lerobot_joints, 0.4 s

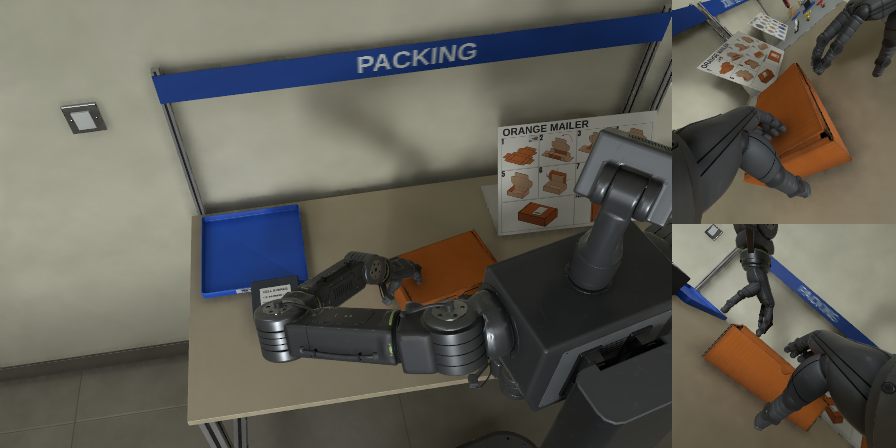R joints -18 13 -65 105 -94 -67 91, 290 26 72, 71 -1 -71, 71 -1 71, 81, tips 12 -11 103, 18 89 104, 3 90 105, -11 90 102, -23 88 86. L joints 63 56 -98 109 87 -28 -32, 416 122 89, 2 -9 -100, -25 96 -9, 74, tips 13 4 104, 18 -81 105, 3 -83 105, -10 -83 102, -23 -82 89. Torso joints 833. Base. Camera -333 519 1327, 62 -20 -76, -36 -93 -5
{"right_j1.pos": -18.2, "right_j2.pos": 12.6, "right_j3.pos": -65.5, "right_j4.pos": 104.7, "right_j5.pos": -94.5, "right_j6.pos": -66.8, "right_j7.pos": 91.1, "right_grip.pos": 100, "right_thumb_x.pos": 12.5, "right_thumb_y.pos": -10.9, "right_thumb_z.pos": 103.0, "right_index_x.pos": 17.7, "right_index_y.pos": 89.2, "right_index_z.pos": 104.2, "right_middle_x.pos": 3.4, "right_middle_y.pos": 89.6, "right_middle_z.pos": 105.2, "right_ring_x.pos": -10.6, "right_ring_y.pos": 90.0, "right_ring_z.pos": 102.2, "right_little_x.pos": -23.2, "right_little_y.pos": 87.8, "right_little_z.pos": 85.8, "left_j1.pos": 63.1, "left_j2.pos": 55.9, "left_j3.pos": -98.0, "left_j4.pos": 109.3, "left_j5.pos": 87.0, "left_j6.pos": -28.1, "left_j7.pos": -32.4, "left_grip.pos": 92, "left_thumb_x.pos": 12.6, "left_thumb_y.pos": 4.3, "left_thumb_z.pos": 104.4, "left_index_x.pos": 18.5, "left_index_y.pos": -81.4, "left_index_z.pos": 105.5, "left_middle_x.pos": 3.4, "left_middle_y.pos": -83.4, "left_middle_z.pos": 105.0, "left_ring_x.pos": -10.3, "left_ring_y.pos": -83.5, "left_ring_z.pos": 102.4, "left_little_x.pos": -22.9, "left_little_y.pos": -82.2, "left_little_z.pos": 88.8, "t1.pos": 832.7, "forward.pos": 0.0, "left.pos": 0.0, "turn_left.pos": 0.0}

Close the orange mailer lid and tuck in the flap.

{"right_j1.pos": -18.1, "right_j2.pos": 12.6, "right_j3.pos": -65.5, "right_j4.pos": 104.7, "right_j5.pos": -94.5, "right_j6.pos": -66.8, "right_j7.pos": 91.2, "right_grip.pos": 99, "right_thumb_x.pos": 12.5, "right_thumb_y.pos": -11.0, "right_thumb_z.pos": 103.5, "right_index_x.pos": 17.7, "right_index_y.pos": 88.9, "right_index_z.pos": 104.5, "right_middle_x.pos": 2.8, "right_middle_y.pos": 89.8, "right_middle_z.pos": 105.4, "right_ring_x.pos": -10.5, "right_ring_y.pos": 89.7, "right_ring_z.pos": 102.0, "right_little_x.pos": -23.3, "right_little_y.pos": 87.8, "right_little_z.pos": 86.0, "left_j1.pos": 62.2, "left_j2.pos": 55.3, "left_j3.pos": -98.3, "left_j4.pos": 108.2, "left_j5.pos": 86.6, "left_j6.pos": -27.4, "left_j7.pos": -33.0, "left_grip.pos": 91, "left_thumb_x.pos": 12.6, "left_thumb_y.pos": 4.2, "left_thumb_z.pos": 104.4, "left_index_x.pos": 17.3, "left_index_y.pos": -79.8, "left_index_z.pos": 105.9, "left_middle_x.pos": 3.3, "left_middle_y.pos": -82.4, "left_middle_z.pos": 105.1, "left_ring_x.pos": -10.2, "left_ring_y.pos": -83.7, "left_ring_z.pos": 102.3, "left_little_x.pos": -23.2, "left_little_y.pos": -83.4, "left_little_z.pos": 88.2, "t1.pos": 832.6, "forward.pos": 0.1, "left.pos": 0.0, "turn_left.pos": 0.0}
